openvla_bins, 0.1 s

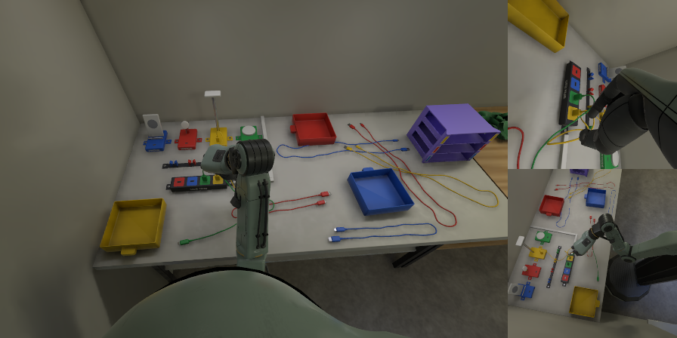R -85 17 732, 15 28 95, -91 -33 24, 12, tips 20 34 148, 21 78 150, 8 53 90, -13 48 80. Base. Head -17 51. Camera 720, 0 -62 -78

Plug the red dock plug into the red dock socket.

146 131 129 130 137 138 27 128 128 128 128 128 128 128 128 128 128 128 128 128 128 128 128 128
